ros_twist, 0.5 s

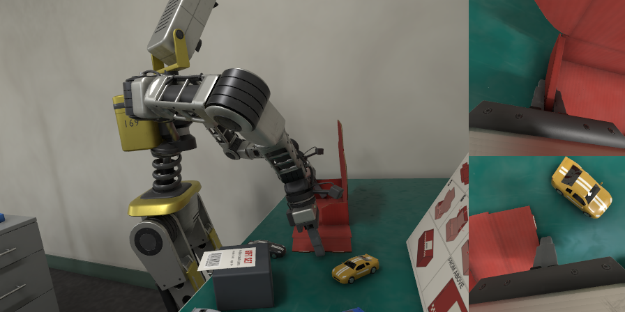R 407 -188 14, 22 -7 -97, -12 -99 4, 0. L 462 218 24, 52 -6 -85, -10 -99 0, 10. Base. Camera 365 -880 379, -19 97 -16, 98 17 -13

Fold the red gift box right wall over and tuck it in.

right_twist: {linear: {x: 0.002, y: 0.022, z: 0.009}, angular: {x: 0.00, y: 0.00, z: 0.00}}
right_gripper: {position: 0.000}
left_twist: {linear: {x: 0.000, y: 0.000, z: 0.000}, angular: {x: 0.00, y: 0.00, z: 0.00}}
left_gripper: {position: 0.009}
cmd_vel: {linear: {x: 0.000, y: 0.000}, angular: {z: 0.000}}
